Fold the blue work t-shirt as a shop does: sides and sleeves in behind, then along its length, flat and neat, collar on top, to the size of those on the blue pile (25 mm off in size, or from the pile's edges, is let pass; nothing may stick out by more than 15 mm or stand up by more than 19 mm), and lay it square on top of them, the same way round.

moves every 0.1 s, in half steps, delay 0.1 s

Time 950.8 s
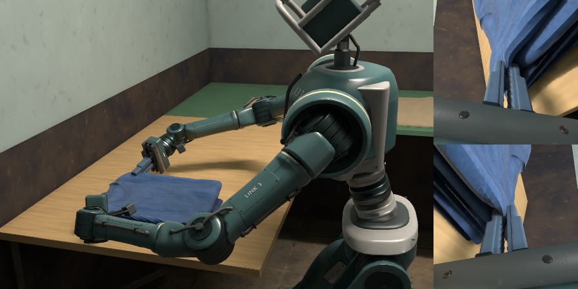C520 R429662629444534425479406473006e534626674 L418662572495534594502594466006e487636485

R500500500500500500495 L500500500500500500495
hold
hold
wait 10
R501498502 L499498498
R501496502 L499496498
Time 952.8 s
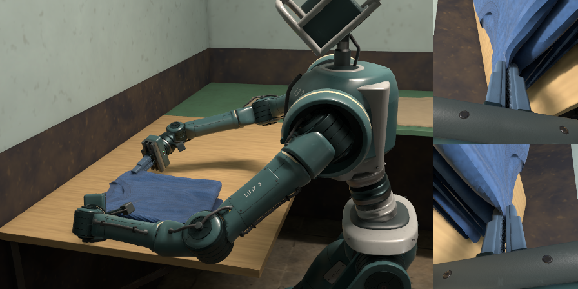C520 R429661629444534425480406473004e534626674 L417661571495534594502594466003e486635485

R492498502 L494500502
R494500502 L494502502
R494500502e491492498 L494500502
R494500502 L494500502
R494500502 L494500502
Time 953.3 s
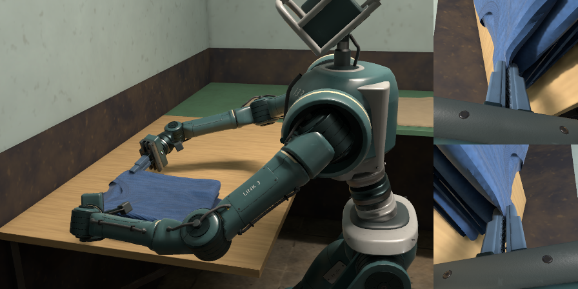C520 R428660630444534425480406473004e532625674 L416661572495534594502594466003e486634486

R494502502 L494500502
R495500503
L496500501
R498500501
hold
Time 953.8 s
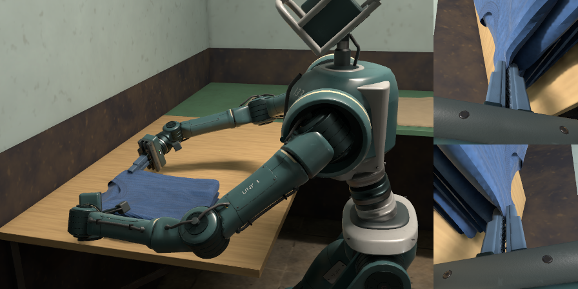C520 R426660630444534425480406473004e531625673 L414660572495534594502594466003e485634488

hold
hold
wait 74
R500502500500500500508 L501502502500500500508
R500504500500500500490 L501504502500500500490
R501504498 L502506501
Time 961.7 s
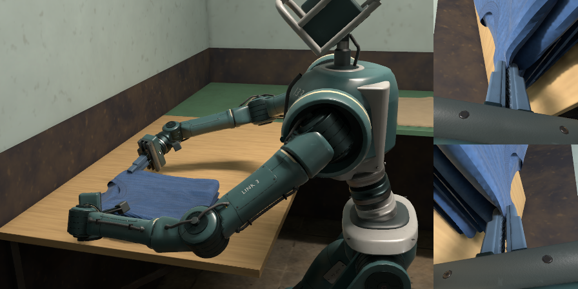C520 R426661630444534425480406473005e531625672 L414661572495534594502594466004e485634488

R501504498502502499500
R501506498 L502504499
R502504499500500500510 L500504500500502500510
R499500498500500500506 L501500502500502500507
R499496498500500500507 L501496504500500500507
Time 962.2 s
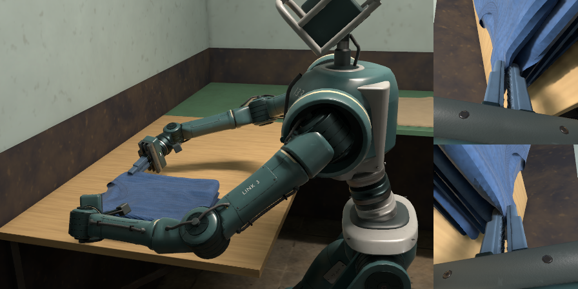C520 R427662630443534425479406473010e532625673 L415662572495534594502594466010e485634488

R499494498 L501496502
R498494499500500500513 L501494502499500498507
R498494499 L499494502
R499494496500500500506 L501496502500500500506
R499494498 L501494502
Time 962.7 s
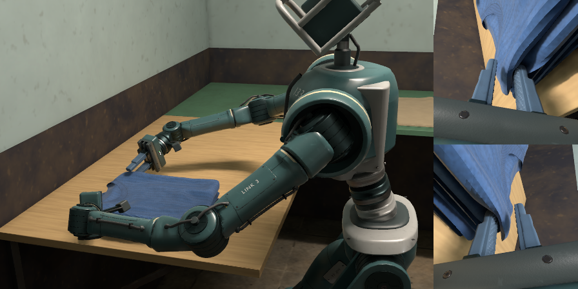C520 R426660629443534425479406473024e531624673 L415660573495534594502594466023e485634488

R498494499500500500507 L499494502500500500507
R498494499 L499494502
R499494498 L501494502
R501496502 L499496498
R502498508500500500504 L498498494500500500504
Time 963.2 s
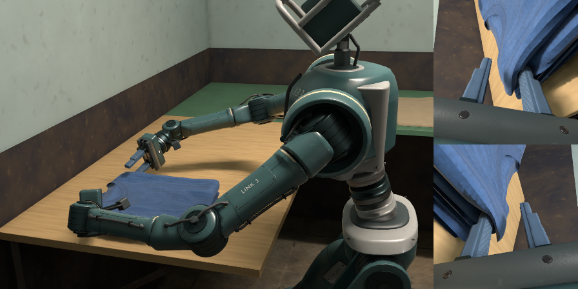C520 R426659629443534425479406473037e531624673 L415659573495534594502594466036e484633488

R504498514 L496498486
R505498517500500500504 L497498482500500500504
R507496519 L497496482
R507494517 L499496482
R507494517 L497494480
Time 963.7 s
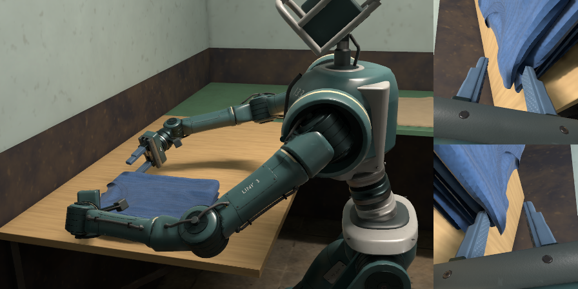C520 R427658632443534425479406473045e532623674 L414658570495534594502594466044e485633487

R505492517 L497492480
R507490519 L497490482
R507488517 L500488484e500490484
R507488512 L500488484
R505488511 L498488486
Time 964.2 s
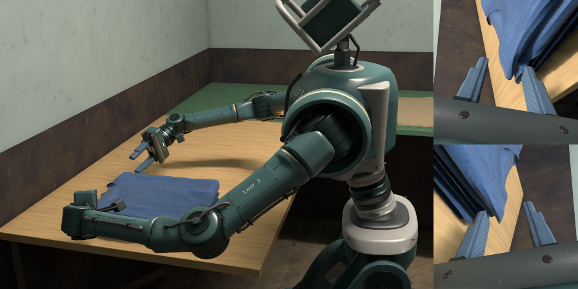C520 R429656637443534425479406473045e534622676 L414656565495534594502594466044e485631483

R505490511 L499490490
R504494507 L500492492
L499496496
R500498500
hold
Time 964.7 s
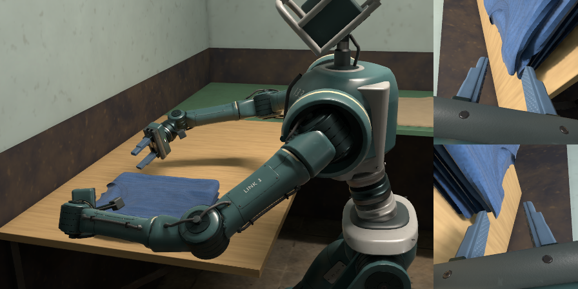C520 R430654639443534425479406473045e536621678 L413654562495534594502594466044e485630481

hold
hold
R499498498 L502496501
R501494496 L503492503
R502486493 L503486505
R504484491 L504482507
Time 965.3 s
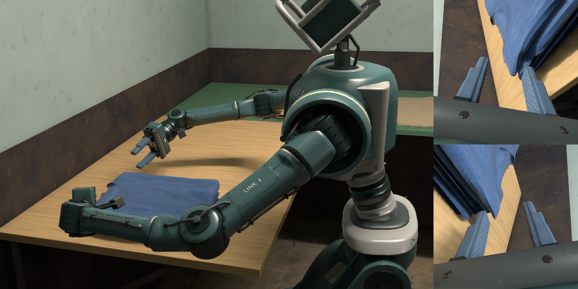C520 R430653639443534425479406473045e536621678 L414653563496534594502594466044e485630481

R505482486 L505478511
R504482482e502486508 L506478515500500500503
R503484479 L509484518
R504490476 L510490522
R506498476 L509496525
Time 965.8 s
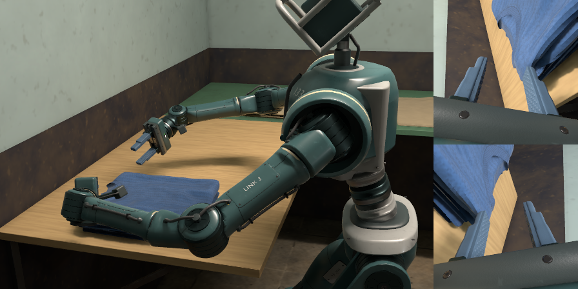C520 R431648635443534425479406473045e537618680 L415648566495534594502594466047e485629480

R506500476 L509498525
R503500474 L509500527
R503500472500498500500 L511502526
R501502473 L509502527
R502502475 L508504523
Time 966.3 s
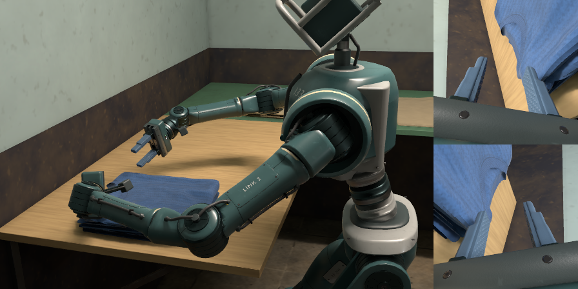C520 R432648628443534425480406473045e537619680 L418647573495534594502594466047e485630482

R499508480 L507510517
R498514486 L503516512
R498516492 L500516506
R497510497 L499512504
hold
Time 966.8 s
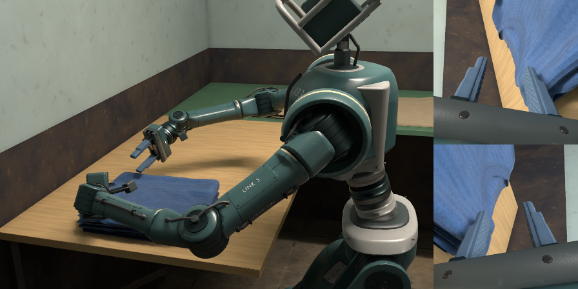C520 R432650623444534425480406472045e536620679 L419650577496534594502594466047e485632484

hold
hold
R500502500 L499502498
R500504500 L499504498
R500508500 L500508500
R500510500 L501510502
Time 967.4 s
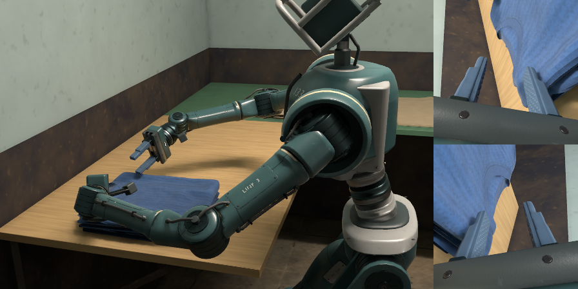C520 R431651623444534425480406472045e536621678 L419651577495534594502594466047e485632484

R500512500 L501512502
R500512500 L500512500
R500510500 L502512499
R500510500 L502510499
R500510500500502500500 L500510500
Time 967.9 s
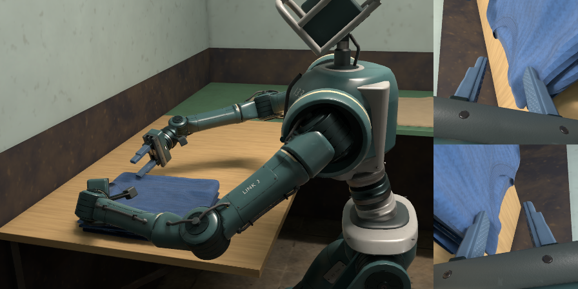C520 R431654623444534425480406472045e536622678 L419654577495534594502594466047e485633485

R499512498 L498512501
R499512498 L500512500499498502500
R500510500 L500510500
R500508500 L500510500500500500500
R500506500 L500508500
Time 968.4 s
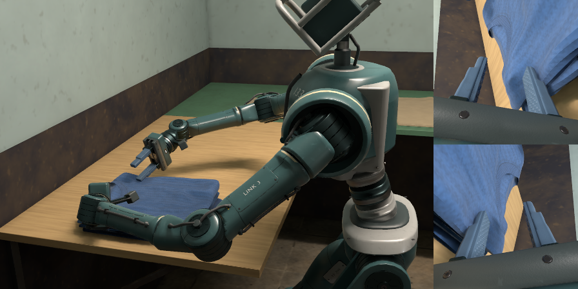C520 R431657623443534425479406473045e536624677 L419657577494534594501594466047e486634486

hold
hold
hold
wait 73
R500492500e497488505 L500494500e497490495
R500482500 L500484500
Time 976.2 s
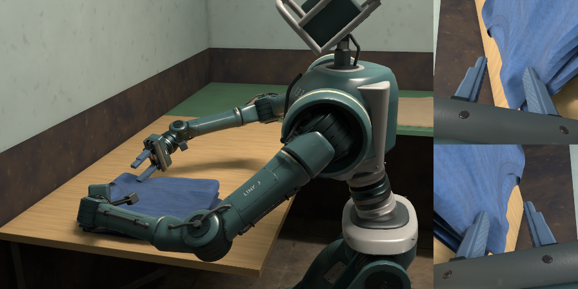C520 R431658623443534425479406473044e536624677 L419657577495534594501594466046e486635486

R501472502 L499474498
R501468504499498498505 L499466498500502500503
R501460512499496498500 L499460490498504499500
R506458521501494498507 L500458477496506499504
R512462536506494498500 L501462458496506499500
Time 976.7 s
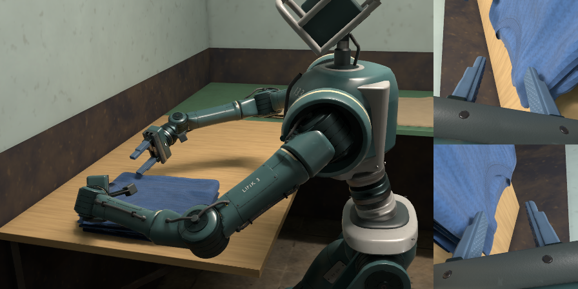C520 R431650624444535425479406472050e536620679 L419650576496535594502594465050e485631484

R515468550505492497507 L504468445494508500507
R518476559506490498500 L507476434492510502500
R520484561509486502503 L511482433493512506503
R518492551513484509500e504484507 L514492443497514513500
R514496538512484515503 L516498452501516520503
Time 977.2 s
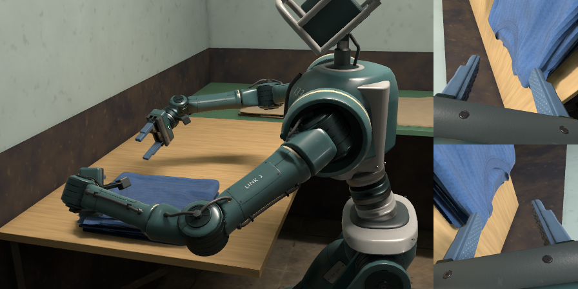C520 R436643637451540422481408465064e538614682 L421643562503541591497591460064e485625475

R512500530513482519500 L516500458502518524500
R512502530512482522503 L516500460500518525503
R510502528512482522500 L517502464500518525500
R512504528513482519503 L515502465502518524503e511494478
R511502526513482519500 L515502465502518524500
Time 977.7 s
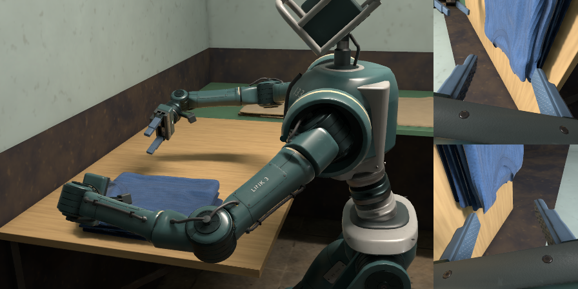C520 R439642647457541419506412452073e538613682 L425642549509541591468588464072e489625468

R511502526514482521504 L515502463500518525504
R509502525512484522500 L517504464500518523500
R509504525511484520503 L518504466502518522503
R510506522513482519500 L518504468502518524500
R510506522514482521503 L516504469500516525503
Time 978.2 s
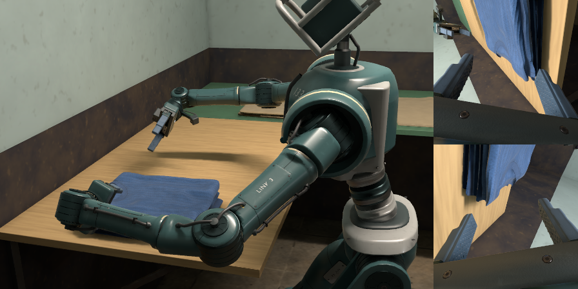C520 R442643654463543418530422446080e536613681 L430643540515542590444578472080e493624463

R510506520514482521500 L517508471500516525500
R510508520513482519503 L517508473502518524503
R507510519513482519500 L517510471502518524500
R507512519512484522503 L517510473500518525503
R509514516512484522500 L518512474500518525500
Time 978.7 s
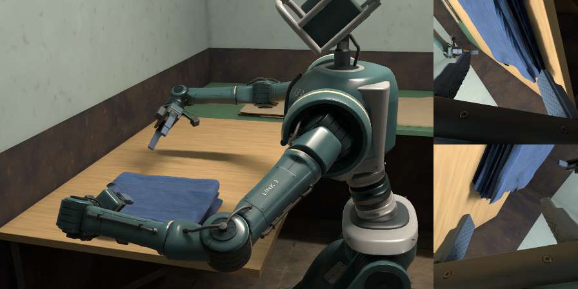C520 R445645659467546417552435444086e534613680 L434645532518544588426565483086e495625460

R509514516513482519503 L518512474502516524503
R508514514513482519500 L519514476502516522500
R507516512514482521503 L519518478500518523503
R507518512512482522500 L517518479500518525500
R506520513511482520504 L518520481500518525504
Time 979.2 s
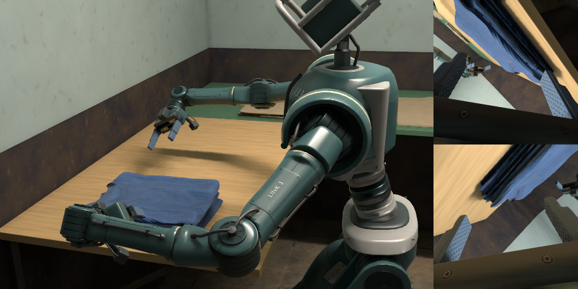C520 R447649663472550418573456448095e531613678 L439649525522548585410544498095e500625456

R505522511513484519500 L520522482502518524500
R506524509514484521500 L520524482502518524503
R506526507513482519500 L518524483500516525500
R505526505513482519505 L517524485500516523500
R505526505511484518500 L516526490501516520500e512498491
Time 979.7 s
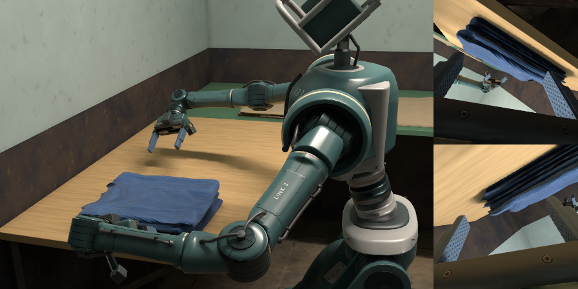C520 R449655666475554420586475456099e529614676 L444655521523552582404524512102e503626454

R505526505510486516500 L514526490501514518504
R502524501510488514500 L514524492500512516500
R502522501507490512503 L512522493502510516500
R502520501507492511500 L509518495502510514500
R502518501506492509500 L507516496501508510500
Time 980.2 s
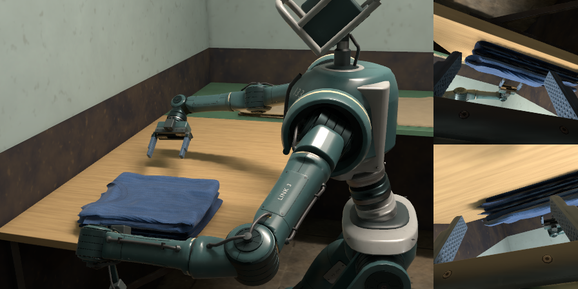C520 R450661666476557422594492466107e528615674 L448661518524555580403507524106e506626451

R502514501504494507500 L508514498500506508500
R502510499503496505500 L506510498500504506500
R500504500503498503500 L502504499
hold
hold
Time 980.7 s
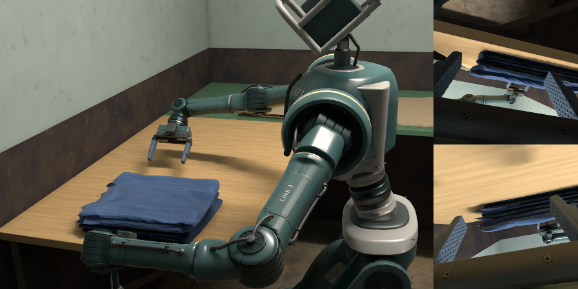C520 R450665667477559423596500471107e528616674 L449664517524556579404500529106e507627451

R500500500
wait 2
R506498498e512494513 L502498499498500501500
R512494499502500499500 L503494497496500501500
R518490497506500498500 L507490496494500502500
R524486496508498498500 L509486495492500502500
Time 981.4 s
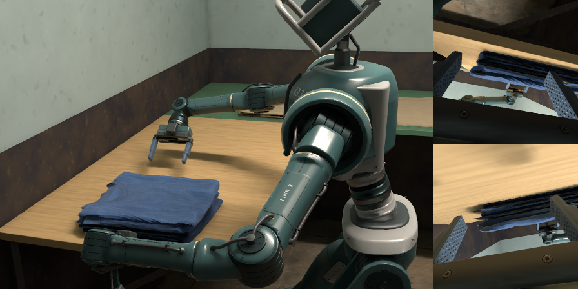C520 R452664666477560424596500471107e533615679 L450664517524558578404500529106e508625450

R529484494510498497500 L511482493490498503500
R535480493510498497500 L512480491488498503500
R539478492510500497500 L514478492488500503500
R540476494512500497500 L514478492488500503500
R542476493512498497500 L514478492486498504500
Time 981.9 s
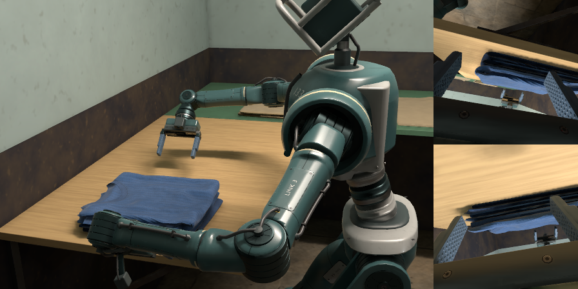C520 R459659665479567429596500471107e544613686 L453659515522565573404500528106e510621446

R541476491512498497500 L514476490486498504500
R541478491511498495500 L514476490488500503500
R540478494511498495500 L514476490488500503500
R540476494512498497500 L514476492486498504500
R540476494512498497500 L514476492486498504500
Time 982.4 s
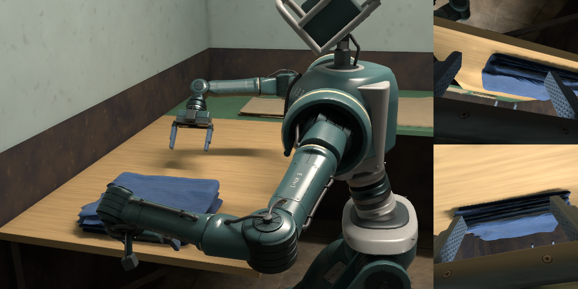C520 R471652663482576437596500473107e558607693 L457652513518575564404500527106e513612441

R540476494512498497500 L514478490486500504500
R540476494512498497500 L514478490488500503503
R540476494512498497500 L514476490488498503500
R540476494511498495500 L516476490486498504500
R540476494511498495500 L514476490486500504500
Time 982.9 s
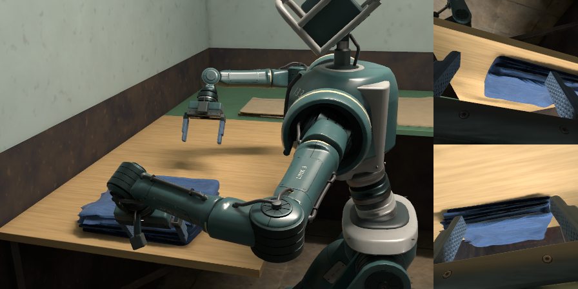C520 R482646661485583446597501474107e567603695 L461646510515582555403500526109e516606439

R540478494512498497500 L514476490488500503500
R540478494512498497500 L514476492488498503500
R537478492510500497500 L514478492488498503500
R531482494510500497500 L511482493490500503500
R526486495507498496503 L509486494492500502500
